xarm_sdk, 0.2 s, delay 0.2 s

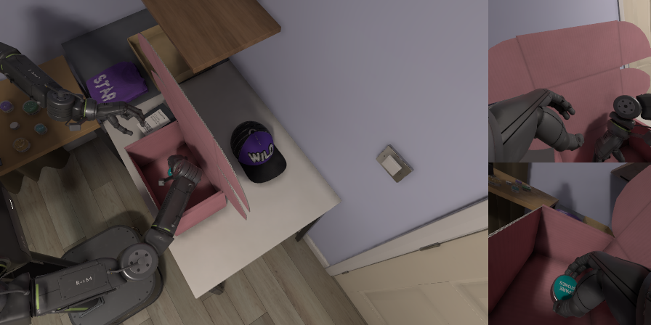R 545 29 103, -26 7 -96, 25 97 0, 44, tips 13 10 105, 20 65 105, 5 68 105, -8 34 48, -18 34 43. L 508 105 343, 30 -52 -80, -94 -2 -34, 33, tips 13 -17 105, 20 -62 106, 5 -63 105, -9 -34 56, -18 -32 51. Base. Camera 532 -481 1169, 22 35 -91, 85 -52 0
right.set_servo_cartesian([544.7, 29.1, 102.7, 180.0, -15.4, 165.4])
right.set_gripper_position(461)
right.move_thumb(13.0, 10.2, 104.6)
right.move_index(20.1, 65.3, 105.2)
right.move_middle(5.3, 67.8, 105.3)
right.move_ring(-8.1, 34.1, 47.9)
right.move_little(-17.9, 33.8, 43.4)
left.set_servo_cartesian([507.7, 104.8, 343.2, -157.2, -29.6, -100.2])
left.set_gripper_position(350)
left.move_thumb(12.7, -16.7, 104.6)
left.move_index(19.7, -62.4, 105.6)
left.move_middle(5.2, -62.6, 105.4)
left.move_ring(-8.6, -34.0, 55.6)
left.move_little(-18.1, -32.3, 50.6)
base.move(0.0, 0.0, 0.0)

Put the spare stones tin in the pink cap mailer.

right.set_servo_cartesian([544.4, 30.0, 25.9, 180.0, -14.9, 166.3])
right.set_gripper_position(305)
right.move_thumb(13.8, 25.9, 102.6)
right.move_index(19.0, 56.1, 104.1)
right.move_middle(5.2, 59.6, 103.8)
right.move_ring(-8.1, 34.2, 47.6)
right.move_little(-17.7, 33.8, 43.4)
left.set_servo_cartesian([492.1, 139.1, 304.4, -156.3, -8.4, -121.6])
left.set_gripper_position(268)
left.move_thumb(12.8, -19.0, 104.6)
left.move_index(19.7, -59.4, 105.6)
left.move_middle(5.2, -60.2, 105.4)
left.move_ring(-8.6, -33.0, 55.6)
left.move_little(-18.1, -33.3, 49.6)
base.move(-0.1, 0.0, 0.0)
